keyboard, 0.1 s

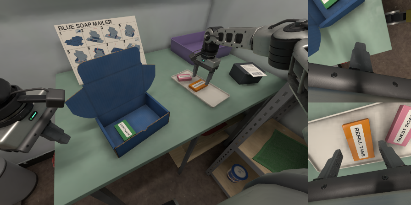R 242 391 557, 0 100 0, -57 0 82, 74. L -224 288 157, 14 98 11, -9 13 -99, 0. Base. Head -20 46. Camera 451, 0 72 70, 100 0 0

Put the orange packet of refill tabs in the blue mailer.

R> f10
